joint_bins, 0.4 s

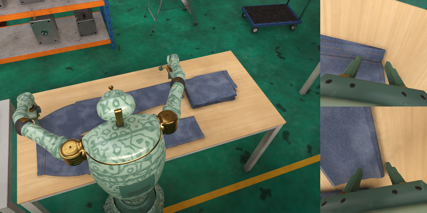R joints 92 40 -101 28 -106 93 -127, 605 -510 42, 0 0 -100, 100 -6 0, 62. L joints 101 45 -118 53 131 -83 115, 594 453 41, 0 0 -100, 100 -5 0, 62. Torso joints 286. Base. Camera -593 96 1437, 56 -25 -79, -37 -93 2

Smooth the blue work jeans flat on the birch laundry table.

118 118 132 108 133 122 120 143 118 125 130 121 125 136 122 143 128 128 128 128
